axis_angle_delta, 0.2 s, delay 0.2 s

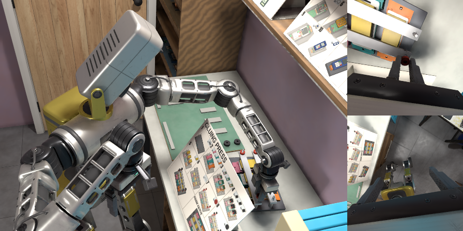R 307 -150 419, 0 0 -100, 0 -100 0, 110. L 512 332 89, 0 0 -100, 78 -63 0, 20. Base. Camera 710 -574 1211, -42 62 -66, 80 60 5

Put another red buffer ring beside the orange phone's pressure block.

left position: 0.0 0.0 -1.4; gripper: 1.2
